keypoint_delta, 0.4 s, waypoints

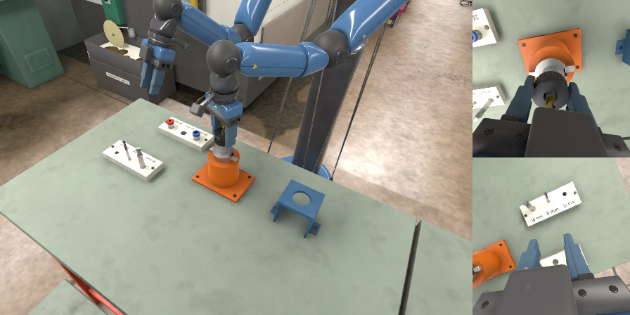R -238 457 741, -31 90 -31, -70 0 71, 38. L -17 513 594, 0 100 0, 61 0 -79, 49. Base. Camera 694, 2 71 71, 100 -3 0

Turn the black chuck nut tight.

R500500500500500500500500500 L499500500508501491493501511 B500500500
